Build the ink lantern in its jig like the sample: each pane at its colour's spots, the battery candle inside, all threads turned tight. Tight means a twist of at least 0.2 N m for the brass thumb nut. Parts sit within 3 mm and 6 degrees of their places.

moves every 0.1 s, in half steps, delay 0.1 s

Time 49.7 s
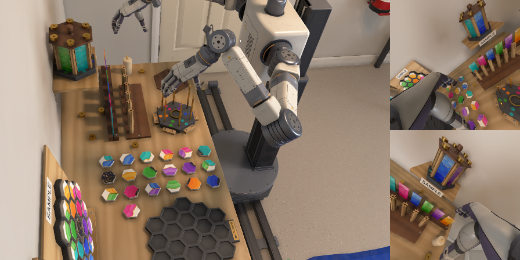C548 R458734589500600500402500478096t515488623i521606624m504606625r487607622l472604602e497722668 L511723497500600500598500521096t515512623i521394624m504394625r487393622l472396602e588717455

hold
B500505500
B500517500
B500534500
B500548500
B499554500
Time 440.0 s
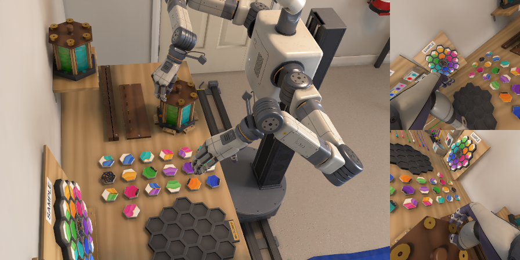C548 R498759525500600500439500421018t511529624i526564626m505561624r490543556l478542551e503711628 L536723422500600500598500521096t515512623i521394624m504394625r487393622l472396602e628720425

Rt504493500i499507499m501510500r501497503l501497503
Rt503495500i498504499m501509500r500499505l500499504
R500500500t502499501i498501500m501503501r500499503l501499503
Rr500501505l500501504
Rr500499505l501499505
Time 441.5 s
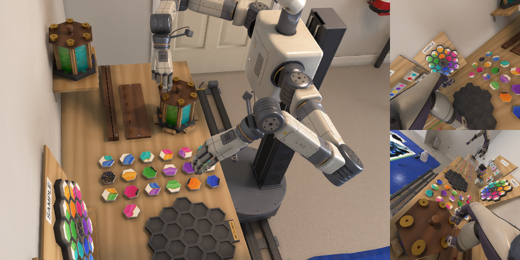C548 R497752534500600501524501403034t515522625i524571626m507571625r490540566l479539559e504719635 L536722422500600500598500521096t515512623i521394624m504394625r487393622l472396602e628720425

R492512535499404498500e492520458
R496524523500428500500e495514465
R498530511501456502500e496514474 Le500500500
R500530504503480501500
R501522502t500506500i500494500m500495500
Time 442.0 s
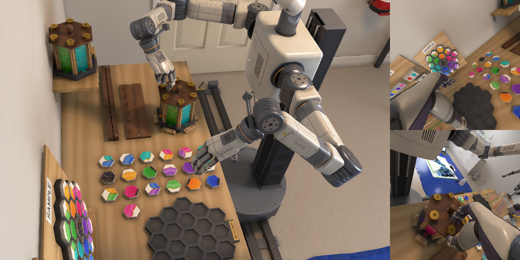C548 R496756540500600500575500433034t515522625i524571626m507571625r490540566l479539559e502726627 L536723422500600500598500521096t515512623i521394624m504394625r487393622l472396602e628721425

R501514502
R500504500500500500500t500506500i500494500m500495500
Rt500505500i500495500m500494500
Rt500505499i500497499m500498499
Rt501509498i499496499m500497499r500500497l500500498
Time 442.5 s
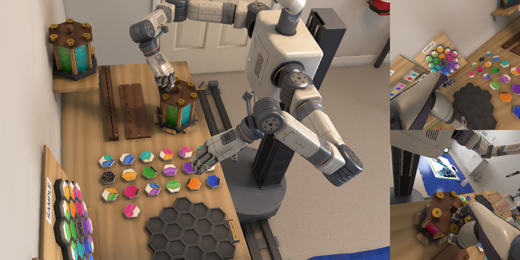C548 R495759540500600500577500436021t515529625i524564626m507565626r490540566l479539559e502727626 L536722422500600500598500521096t515512623i521394624m504394625r487393622l472396602e628720425

Rt501510497m499497498l501500497
Rt501511497i499496499m499495498r500500497
Ri500495499r500500497l501501497
Rr500500497
Rl500500498
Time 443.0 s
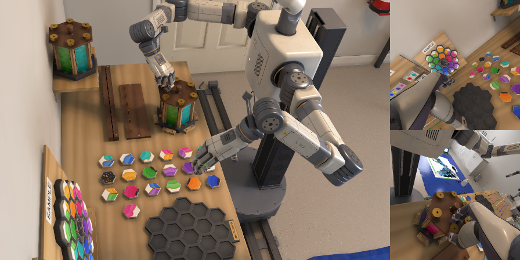C548 R495759540500600500577500436018t515530624i524562625m506564625r490540562l479539556e502727626 L536722422500600500598500521096t515512623i521394624m504394625r487393622l472396602e628720425

Rt500510497r500500497l500500498
R500500500500520500500
R500500500500544500500r500501497l500501498
R500500500500576500500
R500500500500600500500e516478580
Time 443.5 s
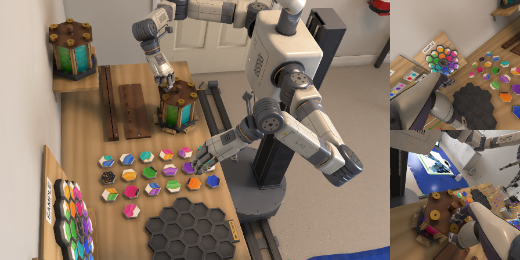C548 R496759540500600501563500422018t515530624i524562625m506564625r490540558l479540553e503727630 L536723422500600500598500521096t515512623i521394624m504394625r487393622l472396602e628720425

R500500500498610501500i499497499r500501499l500501499
R500500500498608501500
R499500498500602500500
R499500498500598500500i499496499r499501499l500501499
R498500501500598500500e499476492
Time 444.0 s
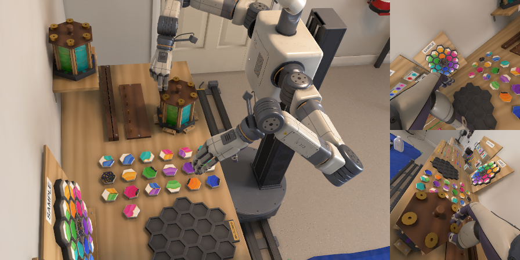C548 R496759540500600501479501402018t514531624i524562625m506565625r490542557l478541552e506720645 L537722422500600500598500521096t515512623i521394624m504394625r487393622l472396602e628720425

R498500501500602500500
R497500499500606500500
R497500499500612500500
R498500501500616500500e485470405
R498500501501618502500
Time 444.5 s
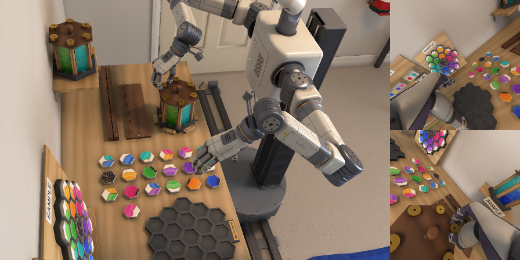C548 R496759540501600500411501455018t515531624i524562625m506565625r490542556l478542551e504714636 L537722422500600500598500521096t515512623i521394624m504394625r487393622l472396602e628720425

R498500501503616501500e498454389
R501500502502618499500e513420390
R501500502502618499500e531394392
R501500502502618499500e544396397
R501500504500616500500e550412401
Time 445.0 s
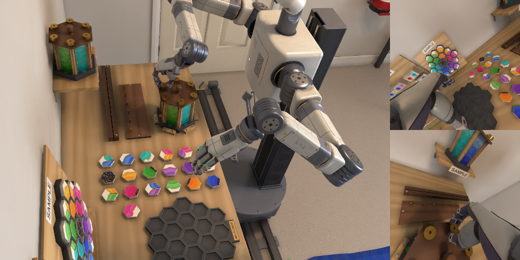C548 R496759540500600500414500551018t515531624i524562625m506565625r490542556l478542551e506699610 L536723422500600500598500521096t515512623i521394624m504394625r487393622l472396602e628720425

R501500502500618500500
R501498502500616500500t501507498m500496499r500501500e497540448
R501500502500596500500t500503500i500498500m500499500
R501502504499570498500t500499500i500501500m500501500r500499500e509500473
R503500501500546500500t500498500i500503500m500504500r500499500e533450468
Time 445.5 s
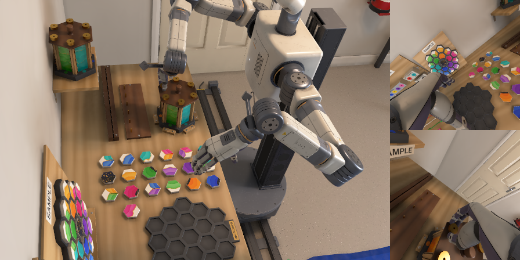C548 R495759540500600500488500599019t514529624i524562626m506564625r490543556l478542551e511695593 L536723422500600500598500521096t515512623i521394624m504394625r487393622l472396602e628720425

R503500501500524500500t501496500i500506500m500506500
Rt501494499i500509499m500506500r500499502l500499501
Ri500507500r500499506l501498505
Rt500497500l500499503
Ri500501500l501498506
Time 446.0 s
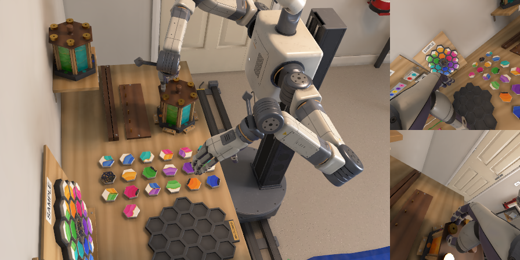C548 R495759540500600500503499600034t515522624i524572625m506571625r490541560l478540554e515689589 L536723422500600500598500521096t515512623i521394624m504394625r487393622l472396602e628720425

Rr500500502
Rr500500502
Rr500500502l500500502
R497500499r500500502
R497500499m501500500r500500502
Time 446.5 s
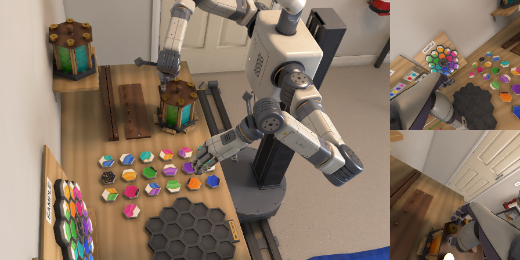C548 R496759540500600500503500600034t515522624i524572625m506571625r490541564l478539558e515689589 L536723422500600500598500521096t515512623i521394624m504394625r487393622l472396602e628720425

hold
hold
R500502500500476500500r500500501e492508514
R501502502500448500500e479524529
R500500500498414501500
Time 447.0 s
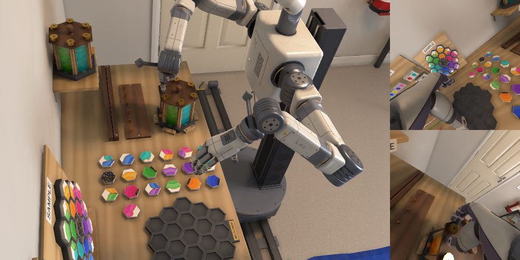C548 R495759540500600500493500600034t515522624i524572625m507571625r490540566l478539559e514690590 L536723422500600500598500521096t515512623i521394624m504394625r487393622l472396602e628720425

R498500501498396501500
R500500500500384500500t499499500e498470556
R500500500500380500500
R501500502500382500500
R501500502500382500500e494490595
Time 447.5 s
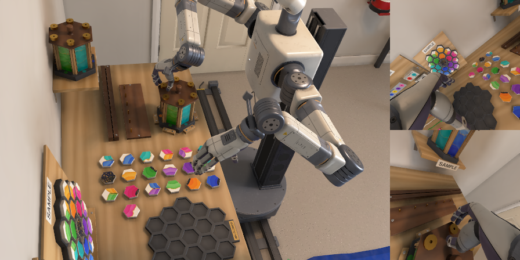C548 R495759540500600500417500555034t515522624i524572625m507571625r490540566l478539559e511687603 L537723422500600500598500521096t515512623i521394624m504394625r487393622l472396602e628720425

R501500502500382500500
R500500500500382500500e498510610
R500500500498382501500
R500500500498384501500
R498500501498392501500e504538593
